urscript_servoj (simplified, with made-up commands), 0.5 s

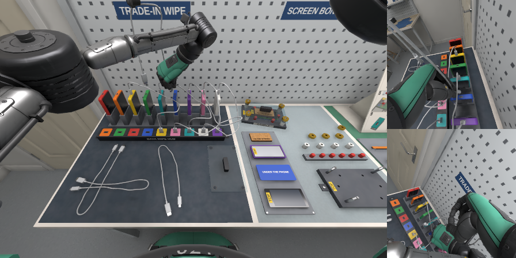R joints 124 -1 -84 55 91 -78 33, 541 136 433, 1 2 -100, 89 46 2, 0, tips 18 40 107, 19 53 108, 7 44 63, -10 43 56, -22 42 51. L joints 101 4 -95 56 68 -114 160, 605 87 203, 35 4 -94, 29 -95 7, 0, tips 9 -37 126, 17 -48 125, 6 -44 67, -10 -42 59, -21 -41 54. Torso joints 286. Base. Head 0 43. Camera 118 0 490, 67 0 -74, 0 -100 0
right: servoj([2.1608, -0.0214, -1.4604, 0.9675, 1.5940, -1.3625, 0.5781])
right: rq_move(255)
right: set_thumb([0.018, 0.040, 0.107])
right: set_index([0.019, 0.053, 0.108])
right: set_middle([0.007, 0.044, 0.063])
right: set_ring([-0.010, 0.043, 0.056])
right: set_little([-0.022, 0.042, 0.051])
left: servoj([1.7617, 0.0766, -1.6604, 0.9801, 1.1812, -1.9819, 2.7840])
left: rq_move(255)
left: set_thumb([0.009, -0.037, 0.126])
left: set_index([0.017, -0.048, 0.125])
left: set_middle([0.006, -0.044, 0.067])
left: set_ring([-0.010, -0.042, 0.059])
left: set_little([-0.021, -0.041, 0.054])
set_torso([0.286])
set_base([0.000, 0.000, 0.0000])
set_head([-0.0008, 0.7559])

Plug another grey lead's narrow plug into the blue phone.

right: servoj([2.1914, 0.0785, -1.4431, 1.1234, 1.5666, -1.2670, 0.6259])
right: set_thumb([0.018, 0.045, 0.104])
right: set_index([0.020, 0.047, 0.105])
right: set_middle([0.007, 0.045, 0.063])
left: servoj([1.8651, 0.1967, -1.7210, 1.2038, 1.2625, -1.9605, 2.6611])
left: set_thumb([0.015, -0.051, 0.123])
left: set_index([0.018, -0.042, 0.122])
left: set_ring([-0.010, -0.042, 0.060])
left: set_little([-0.022, -0.041, 0.055])
set_base([0.000, 0.000, 0.0004])
